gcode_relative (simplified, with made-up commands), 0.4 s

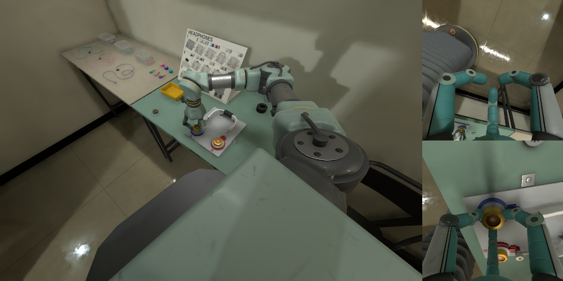R 466 -293 42, 0 1 -100, -48 -88 0, 37, tips 0 -26 146, 24 14 146, -22 13 146. L 314 370 200, 0 0 -100, 43 91 0, 22, tips 0 19 133, 17 -10 132, -17 -9 133. Base. Head -41 55. Camera 79 -47 583, 42 -37 -82, -66 -75 0

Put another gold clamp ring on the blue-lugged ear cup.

T1 G91 G1 X-0.4 Y0.8 Z0.1 A-0.5 B0.1 C-48.6 S22.0
T2 G91 G1 X0.0 Y0.0 Z0.0 A0.0 B0.0 C0.0 S22.4
